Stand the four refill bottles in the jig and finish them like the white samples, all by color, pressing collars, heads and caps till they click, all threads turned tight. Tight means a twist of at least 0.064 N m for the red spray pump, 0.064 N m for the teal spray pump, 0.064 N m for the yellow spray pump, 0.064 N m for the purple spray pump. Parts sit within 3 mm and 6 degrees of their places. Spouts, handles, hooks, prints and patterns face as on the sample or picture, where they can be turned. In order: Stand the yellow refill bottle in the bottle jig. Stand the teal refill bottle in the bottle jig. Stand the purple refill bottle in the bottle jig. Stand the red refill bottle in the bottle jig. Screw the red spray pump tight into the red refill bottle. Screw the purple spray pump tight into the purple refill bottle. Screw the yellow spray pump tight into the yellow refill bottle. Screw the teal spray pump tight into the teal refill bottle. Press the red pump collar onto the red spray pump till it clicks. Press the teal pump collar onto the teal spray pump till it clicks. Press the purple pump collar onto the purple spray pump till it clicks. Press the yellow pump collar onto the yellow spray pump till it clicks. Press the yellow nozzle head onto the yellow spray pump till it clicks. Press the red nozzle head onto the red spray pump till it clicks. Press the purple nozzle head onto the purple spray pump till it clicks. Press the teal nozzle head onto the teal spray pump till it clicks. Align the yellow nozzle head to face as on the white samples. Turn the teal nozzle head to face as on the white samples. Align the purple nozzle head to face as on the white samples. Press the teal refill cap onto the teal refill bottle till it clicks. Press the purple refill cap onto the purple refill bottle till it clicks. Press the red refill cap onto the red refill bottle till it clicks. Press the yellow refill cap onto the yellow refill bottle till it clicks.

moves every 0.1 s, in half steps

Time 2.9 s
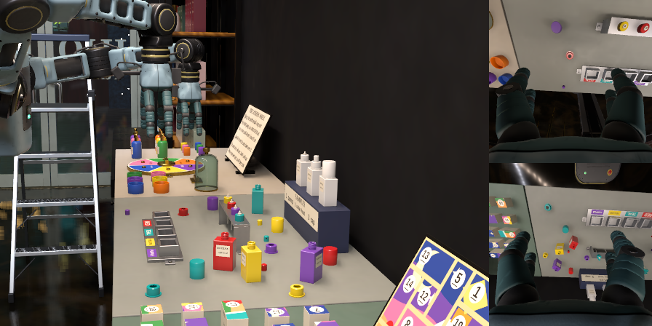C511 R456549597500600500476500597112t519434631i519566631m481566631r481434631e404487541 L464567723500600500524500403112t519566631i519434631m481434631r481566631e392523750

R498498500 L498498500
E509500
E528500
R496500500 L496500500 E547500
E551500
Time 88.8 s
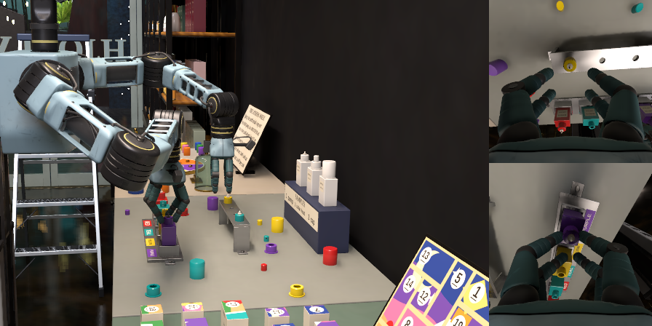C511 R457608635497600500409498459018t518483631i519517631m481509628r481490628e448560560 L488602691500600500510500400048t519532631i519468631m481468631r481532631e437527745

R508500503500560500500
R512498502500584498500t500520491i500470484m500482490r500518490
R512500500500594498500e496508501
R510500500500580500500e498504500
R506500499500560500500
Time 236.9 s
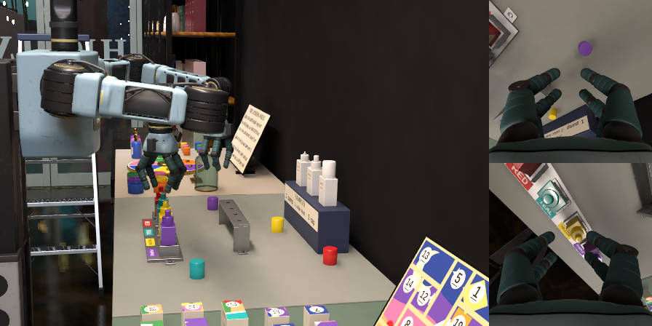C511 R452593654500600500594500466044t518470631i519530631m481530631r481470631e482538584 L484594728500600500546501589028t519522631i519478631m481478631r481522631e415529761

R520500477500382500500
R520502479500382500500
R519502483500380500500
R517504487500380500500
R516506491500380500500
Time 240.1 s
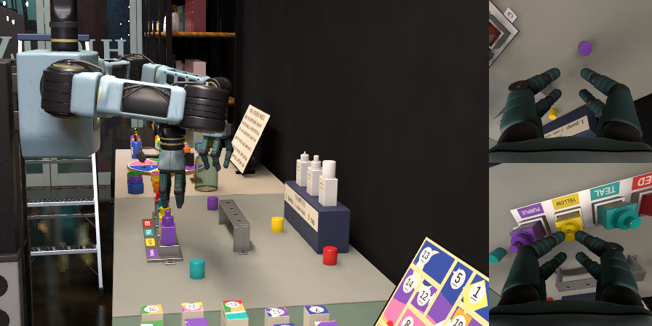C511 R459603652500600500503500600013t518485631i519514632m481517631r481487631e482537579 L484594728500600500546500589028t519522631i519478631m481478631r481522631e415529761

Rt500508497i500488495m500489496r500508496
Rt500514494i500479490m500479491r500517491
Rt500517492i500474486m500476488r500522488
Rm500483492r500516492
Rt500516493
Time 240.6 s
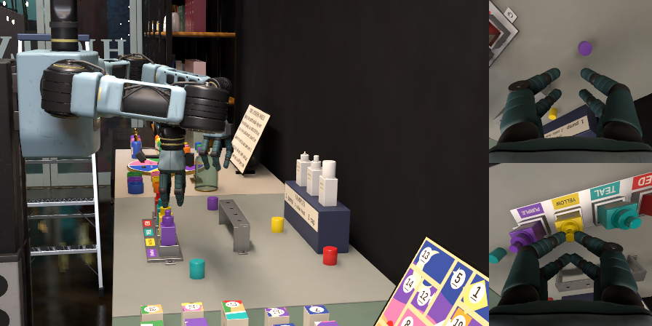C511 R459603652500600500503500600008t518488630i519511631m481505627r481495627e482537579 L484594728500600500546500589028t519522631i519478631m481478631r481522631e415529761

R498498498500502500500
hold
hold
R499498496500512500500
R497498493500524500500t500518492i500471483m500482489r500518489
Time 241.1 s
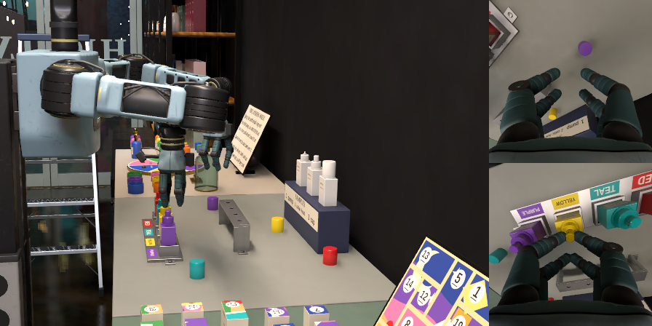C511 R459603652500600500506500600007t518488630i519511631m481505628r481494627e482537579 L484594728500600500546500589028t519522631i519478631m481478631r481522631e415529761

R497498493500526500500t500519491i500470482m500481488r500519488
R497498493500520500500
R499498496500512500500
Rm500481488r500519488
hold
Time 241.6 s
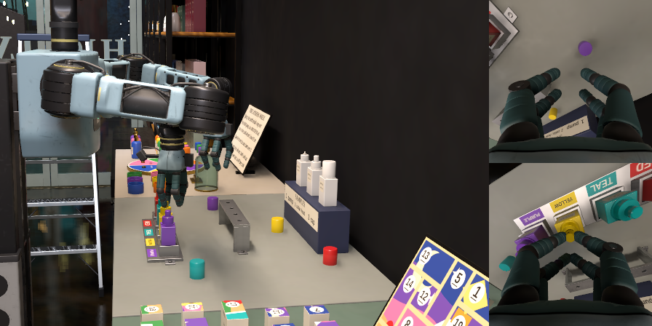C511 R459603651500600500520500598007t518488630i519511631m481505627r481495627e482538579 L484594728500600500546500589028t519522631i519478631m481478631r481522631e415529761

hold
R498498498500502500500t500510496i500483493m500490495r500510495
Rt500499500i500499500m500501500r500499500
Rt500498500i500502500m500502500r500498500
R498498498500498500500t500496500i500504500m500504500r500496500
R498496498t500490500i500512499m500512501r500489501
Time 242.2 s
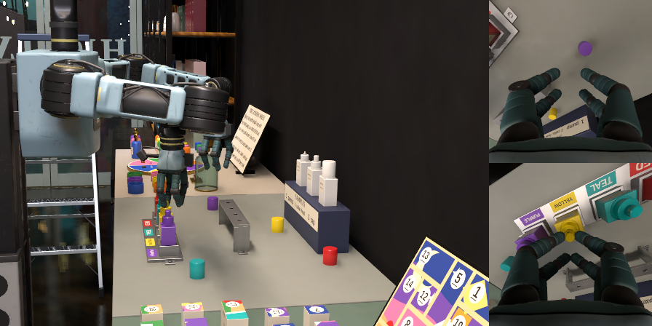C511 R459603651500600500520500598013t518485630i519514631m481508628r481492628e482538579 L484594728500600500546500589028t519522631i519478631m481478631r481522631e415529761

R498492498500502500500t500482500i500517499m500519502r500481502
R497480495500514500500t500487501i500514500m500518503r500482503
R495468495500532500500i500508500m500513502r500487502
R493462495500564498500t501499500
R489464496500592500500r500496501
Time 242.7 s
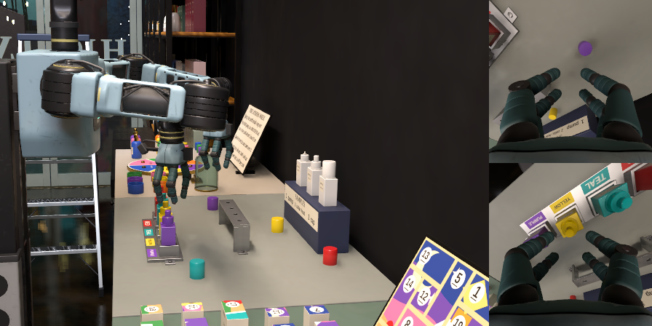C511 R459598650500600500537500593044t518470631i519530631m481528631r481472631e482536578 L484594728500600500546500589028t519522631i519478631m481478631r481522631e415529761

R486470501500610500500m500502500
R482476509500616500500
R479482516500618500500
R476486522500618500500
R473490526500618500500
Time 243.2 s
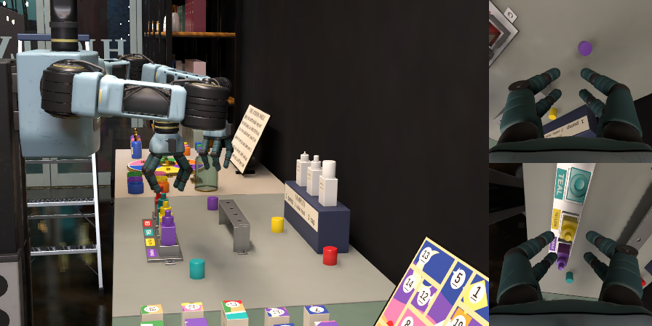C511 R455593653500600499595500531044t519470631i519530631m481530631r481470631e482536582 L484594728500600500546500589028t519522631i519478631m481478631r481522631e415529761

R474492530500618498500
R474496534500620498500
R475498538502620498500
R476500540502620500500
R478502543502618500500
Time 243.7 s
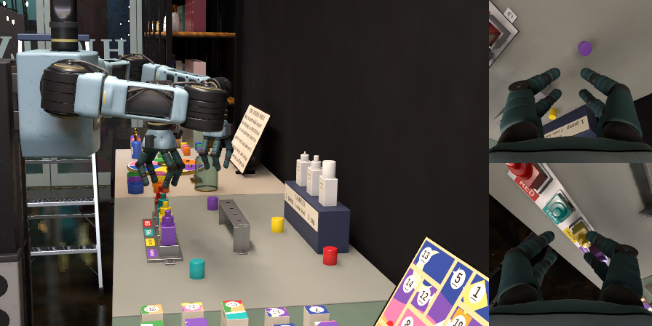C511 R450592661500600499583499444044t519470631i519530631m481530631r481470631e481538592 L484594728500600500546500589028t519522631i519478631m481478631r481522631e415529761

R480504545500618500500
R482508545500618500500e483524548
R486514544500618498500
R491520539502614498500
R495522528502598498500
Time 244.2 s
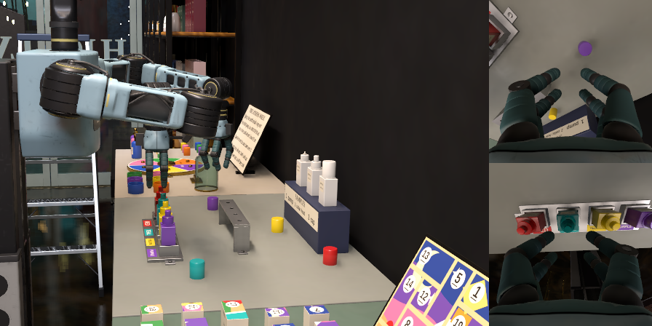C511 R446595672500600499507499400044t519470631i519530631m481530631r481470631e477543602 L484594728500600500546500589028t519522631i519478631m481478631r481522631e415529761

R497520516502576500500
R499512506500544500500
R498504502500520500500
hold
hold
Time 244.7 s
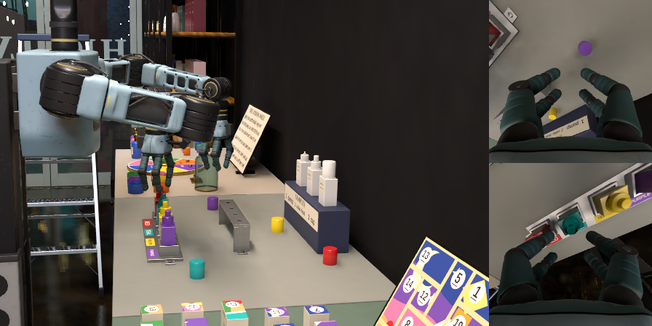C511 R446597674499600499472499404044t519470631i519530631m481530631r481470631e476545604 L484594728500600500546500589028t519522631i519478631m481478631r481522631e415529761

hold
R499506496t500505500i500495500m500495500r500505500
R499514496
R499520496502500498500i500495500r500506500
R499520496t500504500i500495500m500496500r500506500
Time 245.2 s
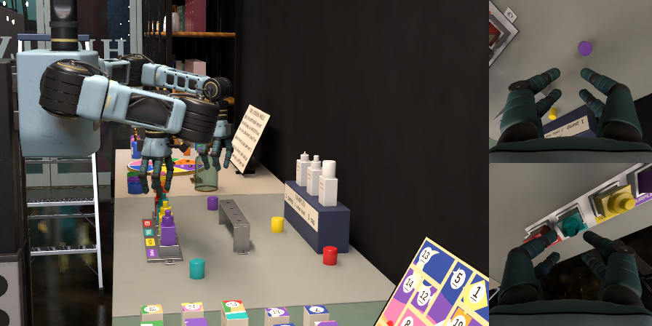C511 R446600674500600500472500404035t519474631i519525631m481525631r481475631e476546604 L484594728500600500546500589028t519522631i519478631m481478631r481522631e415529761

R499520496t500504500i500495500m500496500r500506500
R499520496t500504500i500495500m500496500r500506500
Rt500504500i500495500m500496500r500506500
R498506498t500504500i500495500m500496500r500506500
Rt500504500i500495500m500496500r500506500
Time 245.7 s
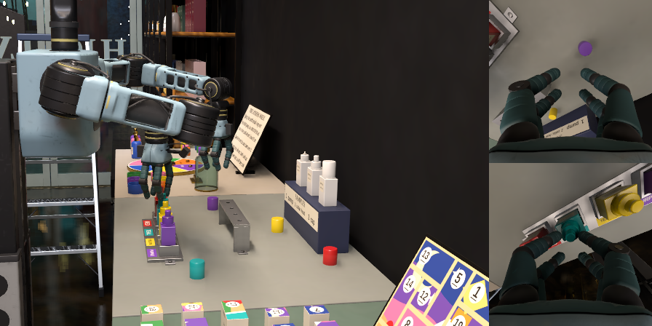C511 R446603674500600500472500404021t519481631i519518631m481520631r481484631e476548603 L484594728500600500546500589028t519522631i519478631m481478631r481522631e415529761

Rt500504500i500495500m500496500r500506500
Rt500504500i500495500m500496500r500506499
Rt500504500i500495500m500496500r500506499
Rt500504500i500495500m500499500r500505500
Rt500504500i500501500m500502500r500504500
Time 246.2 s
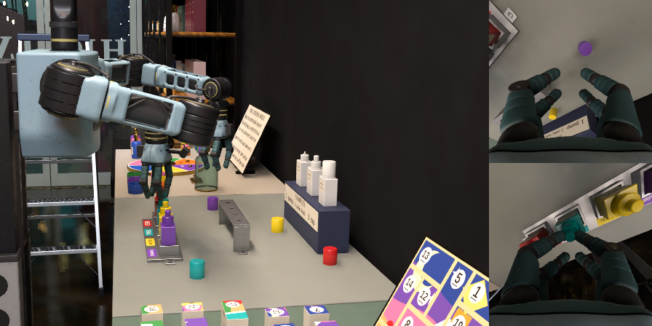C511 R446603674500600500472500404011t519486631i519513632m481515631r481492631e476548603 L484594728500600500546500589028t519522631i519478631m481478631r481522631e415529761

Rt500499500r500504500
Rt500503499i500493498m500495499r500504498
Rt500509496i500482492m500484494r500513493
Rt500515493i500474487m500476489r500520488
Rt500516492i500475486m500479489r500519488
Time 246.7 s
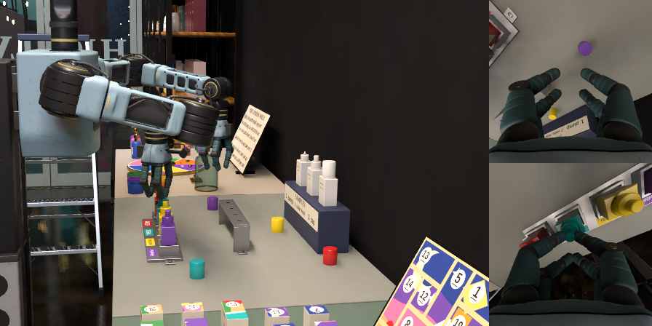C511 R446603674500600500472500404008t519488630i519511631m481509629r481499628e476548603 L484594728500600500546500589028t519522631i519478631m481478631r481522631e415529761

Rt500516492i500475487
R498498498500502498500
hold
hold
hold
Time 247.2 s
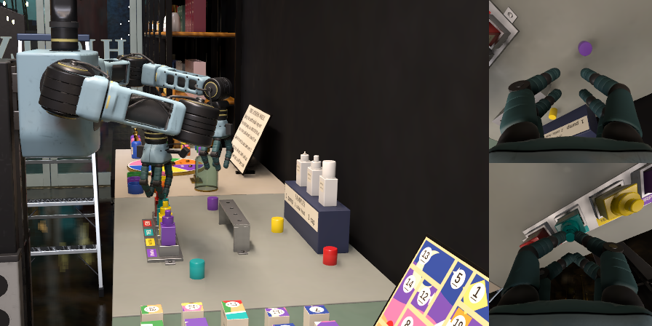C511 R446603674501600500471500404007t519488630i519512631m481509629r481499628e476547603 L484594728500600500546500589028t519522631i519478631m481478631r481522631e415529761

R502498502500534500500t500517492i500472484m500478488r500520487
R503498509500568500500t500519491i500470483m500476486r500522485
R506498511500592500500i500470482
R506498509502598500500
R509500508502598500500
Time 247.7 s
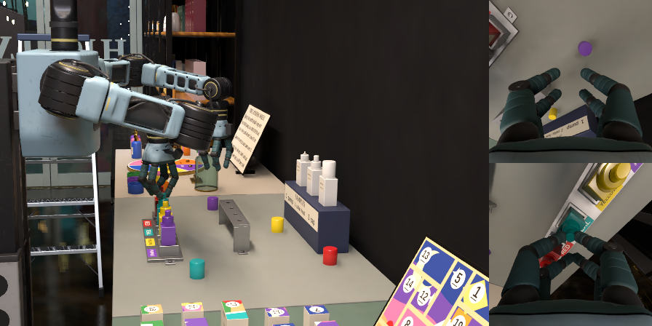C511 R448603676500600500425500433007t519488630i519511631m481509629r481499628e475550604 L484594728500600500546500589028t519522631i519478631m481478631r481522631e415529761

R511500506500594500500
R511498504500590500500
R512498502500588500500e492522501
R510498500500584498500
R511500498500580498500
